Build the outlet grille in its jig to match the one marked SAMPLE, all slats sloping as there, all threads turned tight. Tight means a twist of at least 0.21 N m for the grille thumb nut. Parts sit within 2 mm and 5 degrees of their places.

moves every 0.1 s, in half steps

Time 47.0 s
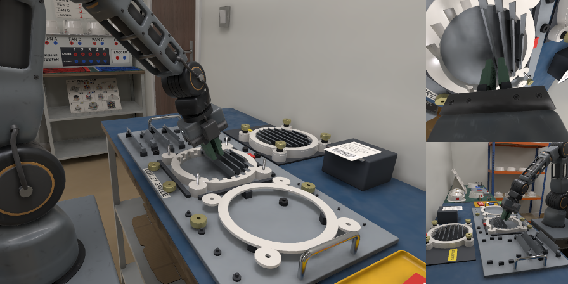C520 R504566414536592518580460544009e438471357

R479458516498500501504
R460474540
R442490561500500500500
R428498576
R421502582
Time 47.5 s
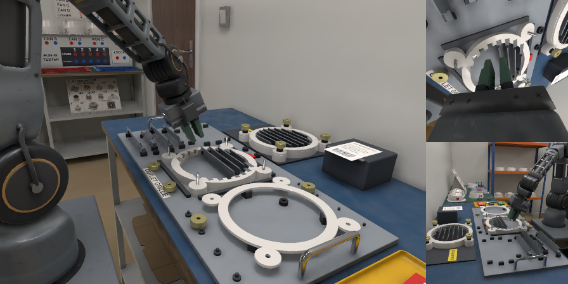C520 R490561429536592518580460544013e435471357

R419502584
R419502584501500502500
R419502584
R421504580
R428506573
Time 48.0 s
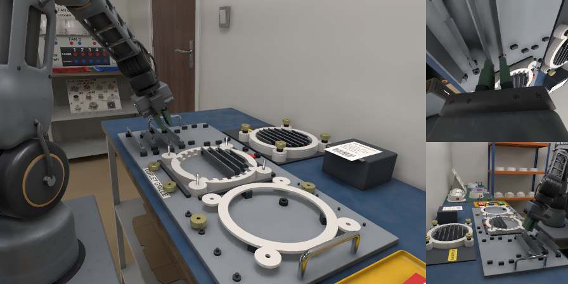C520 R468562451536592518581460544013e434473369

R445512556
R466520535
R486520515
R497514505
R498508501
